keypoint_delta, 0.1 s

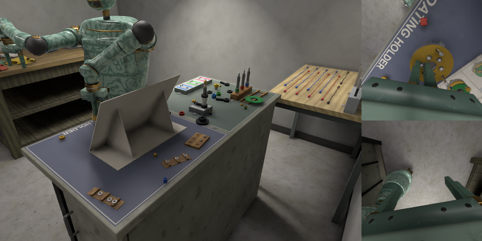R -954 354 1373, 0 100 0, -91 0 41, 110. L -398 497 1028, 0 100 0, 99 0 -16, 10. Base. Camera 578, 0 46 89, 100 0 0

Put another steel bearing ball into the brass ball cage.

R500500500 L501501499514501499485501503 B500500500
